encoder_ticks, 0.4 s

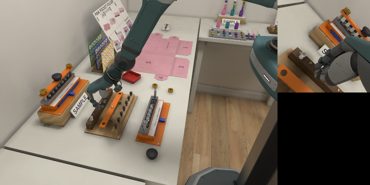R joints 5 65 89 -10 0, 684 -39 882, -1 0 -100, 100 -9 -1, 3, tips 15 38 124, 24 55 126, 6 57 125. Torso joints 801. Base. Camera 469 657 1486, 6 -79 -60, -100 -8 0
2105,2789,3057,1931,2048,3,15,38,124,24,55,126,6,57,125,801,0,0,2048

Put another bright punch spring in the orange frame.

2166,2706,3245,1882,2050,0,16,44,122,23,51,124,6,55,124,801,0,0,2048
